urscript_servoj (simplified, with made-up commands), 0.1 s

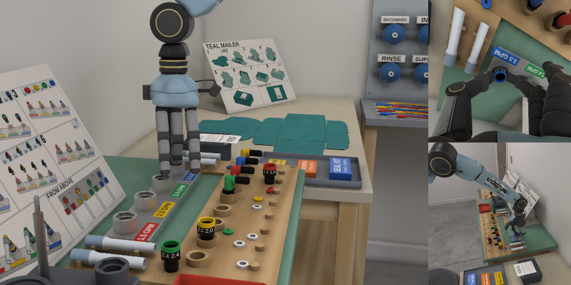R joints 39 58 19 78 -19 47 -107, 775 -348 52, 1 4 -100, -4 100 4, 19, tips 0 -21 174, 30 96 176, 0 21 176, -30 96 176. Torso joints 602. Camera 844 692 375, -14 -95 -28, -99 15 0
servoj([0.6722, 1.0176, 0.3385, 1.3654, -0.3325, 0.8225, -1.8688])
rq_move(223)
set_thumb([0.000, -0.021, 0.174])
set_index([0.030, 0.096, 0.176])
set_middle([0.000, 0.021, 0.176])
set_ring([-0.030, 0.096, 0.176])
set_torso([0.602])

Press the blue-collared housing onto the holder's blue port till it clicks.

servoj([0.6705, 1.0098, 0.3368, 1.3700, -0.3336, 0.8231, -1.8654])
rq_move(247)
set_thumb([0.000, 0.007, 0.161])
set_index([0.030, 0.095, 0.176])
set_middle([0.000, -0.024, 0.151])
set_ring([-0.030, 0.095, 0.176])
